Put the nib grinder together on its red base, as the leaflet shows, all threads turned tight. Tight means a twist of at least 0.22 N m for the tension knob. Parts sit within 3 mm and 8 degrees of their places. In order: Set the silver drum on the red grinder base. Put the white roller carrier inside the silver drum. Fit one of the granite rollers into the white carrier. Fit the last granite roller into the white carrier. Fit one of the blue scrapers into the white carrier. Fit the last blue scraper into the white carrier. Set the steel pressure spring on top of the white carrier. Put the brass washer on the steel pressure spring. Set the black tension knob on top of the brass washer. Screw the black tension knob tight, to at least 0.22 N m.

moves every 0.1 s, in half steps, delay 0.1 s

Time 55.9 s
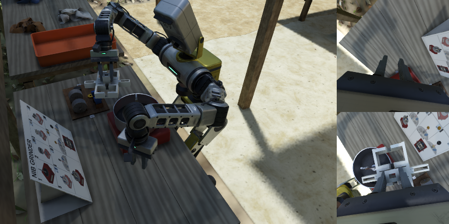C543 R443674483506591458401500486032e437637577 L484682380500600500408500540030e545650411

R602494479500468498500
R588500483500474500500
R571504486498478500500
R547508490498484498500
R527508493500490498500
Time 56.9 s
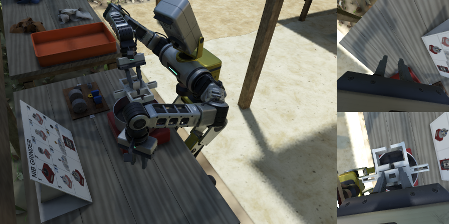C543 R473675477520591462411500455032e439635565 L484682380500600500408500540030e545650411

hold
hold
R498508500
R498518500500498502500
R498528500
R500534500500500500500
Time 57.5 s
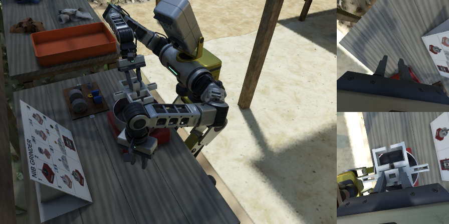C543 R472678477519591462411500454032e439636565 L484682380500600500408500540030e545650411

R498540500
R500544502
R500546502e494508499
R500548500
R500548500
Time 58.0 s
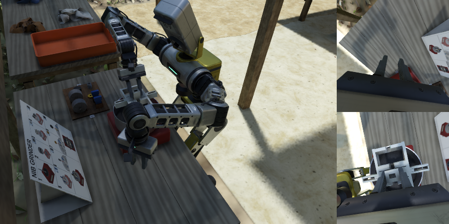C543 R472690477519591462411500454032e436639565 L484682380500600500408500540030e545650411

R500548502
R500546502
R500546502
R500544500
R500538500
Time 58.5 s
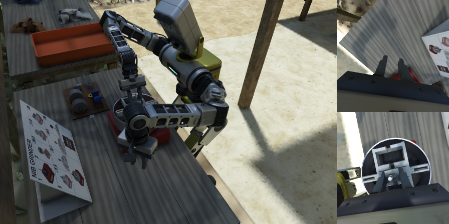C543 R473704477519591462411500454032e434643563 L484682380500600500408500540030e545650411

R500520500
R500504502
hold
hold
R500500500500500500522
hold
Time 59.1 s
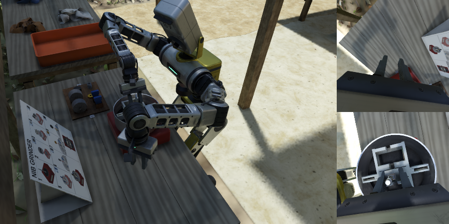C543 R473708477519591462411500454032e433644562 L484682380500600500408500540030e545650411

hold
hold
R500496500
R500482500
R500464500e508484509
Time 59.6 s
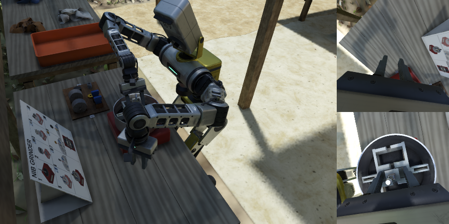C543 R473707477519591463411500454054e433644562 L484682380500600500408500540030e545650411

R500446500e510480513
R498432500500502500506e512478512
R490424504504514501500e520466513
R481420507507528503500
R467426511509534503500 L500500500
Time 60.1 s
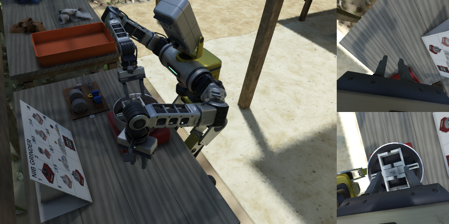C543 R471690477516591463408500461060e437638565 L484682380500600500408500540030e545650411

R452436518511534502500
R437454527511534502500
R424474531511536502500
R418494534508536501500
R418508534508534501500e501500528
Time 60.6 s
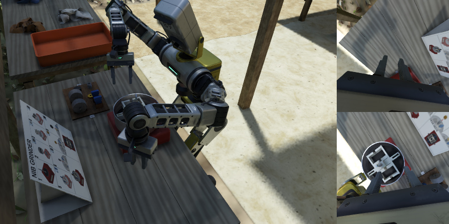C543 R455677484502595468400500494060e441632571 L484682380500600500408500540030e545650411

R418520534510534500500
R420526533510534500500
R424534533510536500500
R426538532510536498500
R428540532510534496500
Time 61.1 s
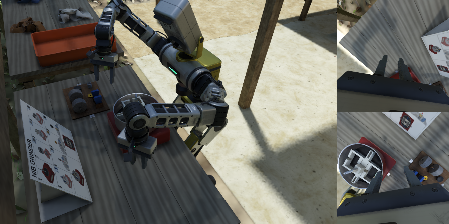C543 R433684494494597478404500527060e440634578 L484682380500600500408500540030e545650411

R428542532510534496500
R430546532510536496500
R434548529510536496500
R436548529508534497500e489514496
R436550529507534495500e489516494
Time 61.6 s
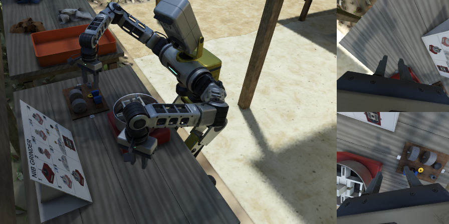C543 R414696502493599489418500558060e436639579 L484682380500600500408500540030e545650411

R438552528507534495500
R439556526507534495500e478536491
R441558526507534495500e474546492
R445558525505534493500e478542489
R455554522505530493500
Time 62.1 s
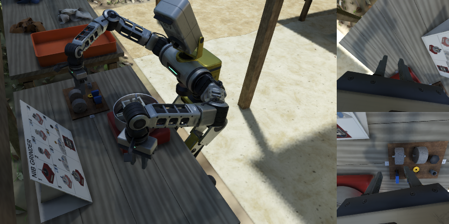C543 R397711510496600497441500581060e431647576 L484682380500600500408500540030e545650411

R466546516503524495500
R481536507502516498500e487528496
R492524503502510498500e490526502
R496514503
R498508500
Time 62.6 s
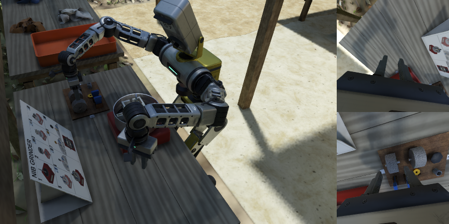C543 R391722513501600500457500590060e427655574 L484682380500600500408500540030e545650411

R500504498
hold
R500502500
hold
hold
